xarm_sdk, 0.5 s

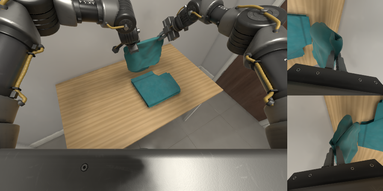R 799 -99 318, 40 54 -74, -68 -36 -63, 8. L 711 67 318, 67 2 -74, 68 36 64, 8. Base. Head 0 58. Camera 120 0 723, 53 0 -85, 0 -100 0
right.set_servo_cartesian([799.4, -99.3, 318.0, -139.3, 13.2, -51.1])
right.set_gripper_position(66)
left.set_servo_cartesian([711.2, 67.1, 318.1, 139.2, 12.9, 106.5])
left.set_gripper_position(60)
base.move(0.0, 0.0, 0.0)
head.move(0.0, 58.0)

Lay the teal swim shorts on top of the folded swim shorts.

right.set_servo_cartesian([819.0, -100.9, 309.3, -138.8, 12.8, -49.2])
right.set_gripper_position(34)
left.set_servo_cartesian([724.8, 63.0, 309.2, 138.7, 13.0, 108.4])
left.set_gripper_position(1)
